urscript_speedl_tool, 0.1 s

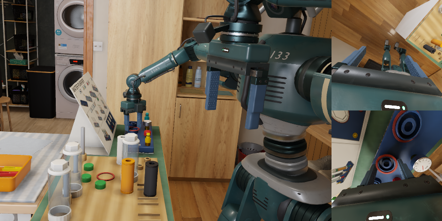R -116 456 1411, 3 100 -2, 72 -1 70, 58. L 123 140 558, 0 100 0, -43 0 90, 110. Base. Camera 515, 2 25 97, 100 -7 0

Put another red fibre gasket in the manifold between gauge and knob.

speedl(in_tool([0.005, -0.001, 0.034, -0.02, 0.05, 0.00]), a=5) # right
rq_move(143) # right
speedl(in_tool([0.000, 0.000, 0.000, 0.00, 0.00, 0.00]), a=5) # left
rq_move(0) # left
set_base([0.000, 0.000, 0.00])
